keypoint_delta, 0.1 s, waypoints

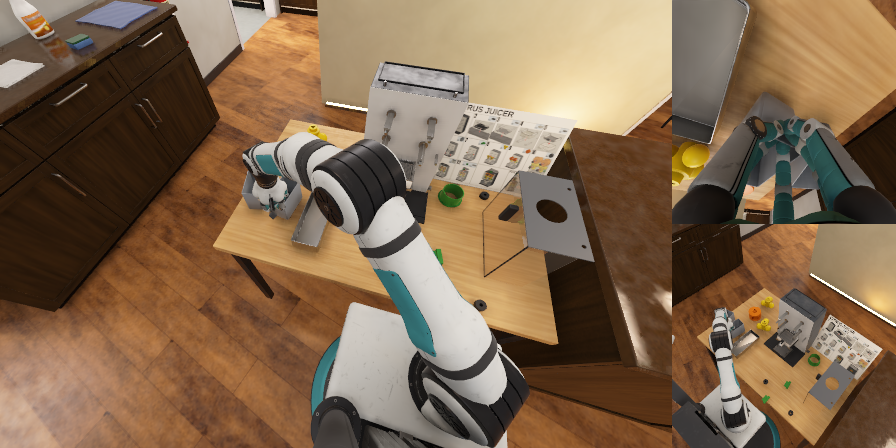R -212 711 520, -7 99 14, -75 -15 64, 3, tips 0 -7 145, 8 -2 146, 5 7 147, -8 9 146, -12 -2 145. Base. Head 16 58. Camera 815, 0 85 53, 100 0 0

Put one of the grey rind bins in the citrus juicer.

R500484499519504486483497516t500523483i468510471m480471469r521473473l531508475 B501501500
